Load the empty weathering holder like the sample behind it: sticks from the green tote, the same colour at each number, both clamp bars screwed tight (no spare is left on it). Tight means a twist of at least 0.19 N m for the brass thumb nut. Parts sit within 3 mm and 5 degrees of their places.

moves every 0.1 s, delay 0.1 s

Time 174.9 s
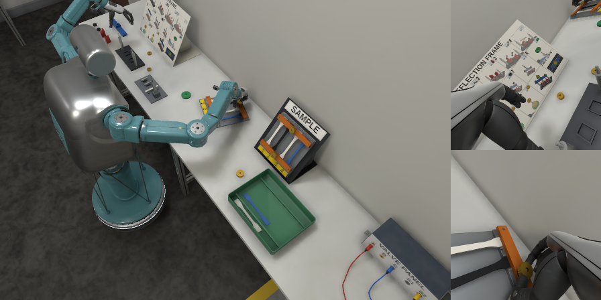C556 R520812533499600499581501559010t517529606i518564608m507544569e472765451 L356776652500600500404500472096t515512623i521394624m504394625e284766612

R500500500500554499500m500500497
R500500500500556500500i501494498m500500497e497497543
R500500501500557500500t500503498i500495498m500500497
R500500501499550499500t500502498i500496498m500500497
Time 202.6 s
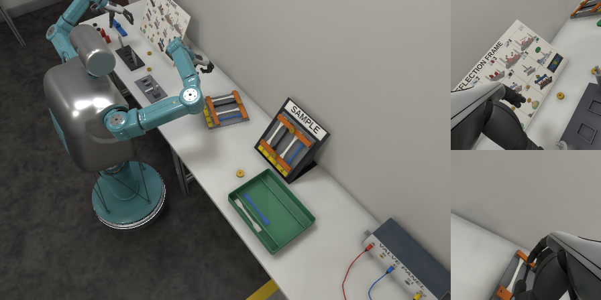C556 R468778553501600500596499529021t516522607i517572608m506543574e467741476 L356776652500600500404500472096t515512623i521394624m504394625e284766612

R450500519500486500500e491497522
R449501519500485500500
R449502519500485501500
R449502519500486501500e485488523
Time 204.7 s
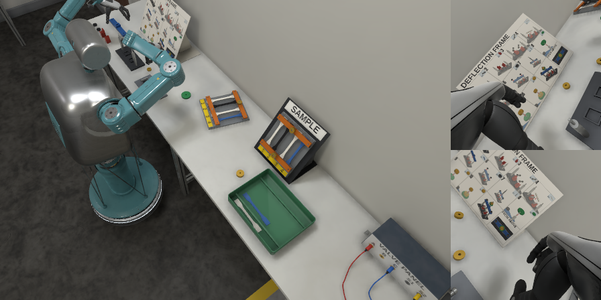C556 R408781586500600500570500571021t516522607i517572608m506543574e442737515 L346776666500600500404500472096t515512623i521394624m504394625e274766626

B500552500
B500544500
B500532500
B500517500
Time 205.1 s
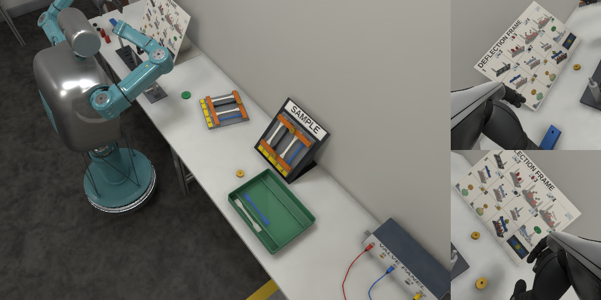C556 R397781601500600500570500571021t516522607i517572608m506543574e432737529 L335777682500600500404500472096t515512623i521394624m504394625e264766640

hold
hold
hold
hold
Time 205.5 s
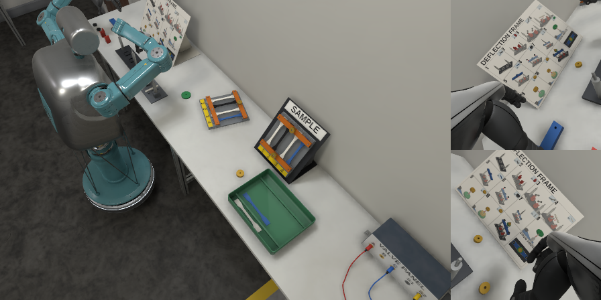C556 R396781602500600500570500571021t516522607i517572608m506543574e430737532 L334776683500600500404500472096t515512623i521394624m504394625e262766643

hold
hold
R500501500
R500505500
R500510500
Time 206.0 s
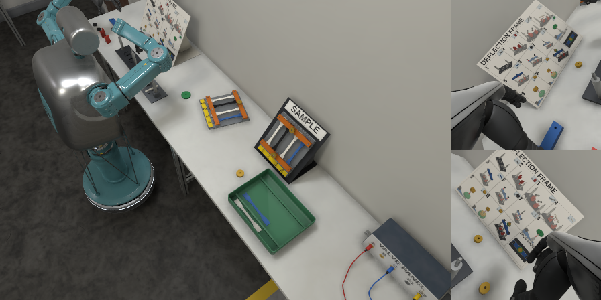C556 R396782603500600500570500571021t516522607i517572608m506543574e430738532 L334776683500600500404500472096t515512623i521394624m504394625e262766643

R500519500
R500528500
R500537500
R500541500
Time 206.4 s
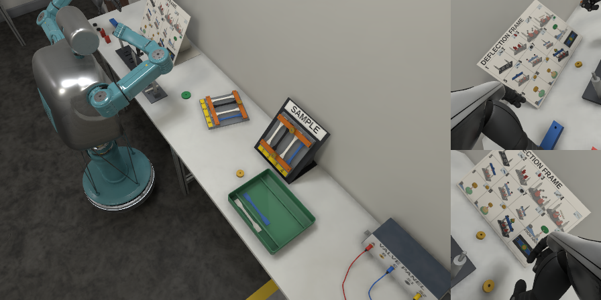C556 R396791603500600500571500571021t516522607i517572608m506543574e431744533 L334776683500600500404500472096t515512623i521394624m504394625e262766643

R500539500e501519502
R500533500e500515502
R500523500
R500515500
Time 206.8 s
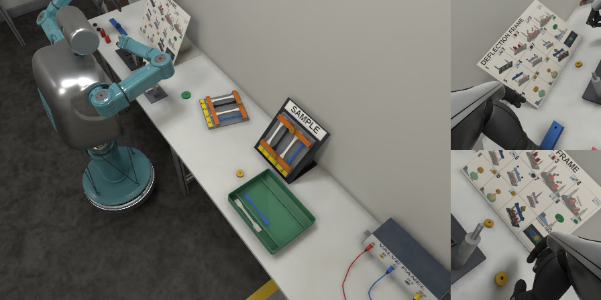C556 R396806603500600500570500571021t516522607i517572608m506543574e431751534 L334776683500600500404500472096t515512623i521394624m504394625e262766643

R501507500
hold
hold
R500500500
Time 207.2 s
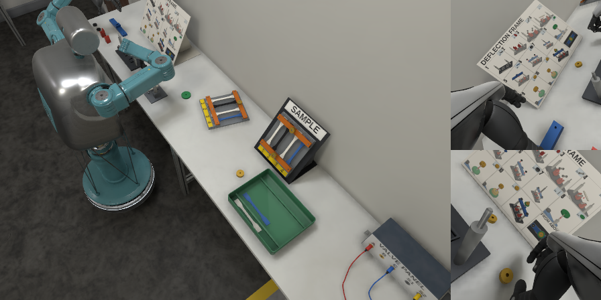C556 R396809603500600500570500571021t516522607i517572608m506543574e431752534 L334776683500600500404500472096t515512623i521394624m504394625e262766643

hold
R499502500
R497505501
R496510503
R495516504e496519504
R495520503e496528503
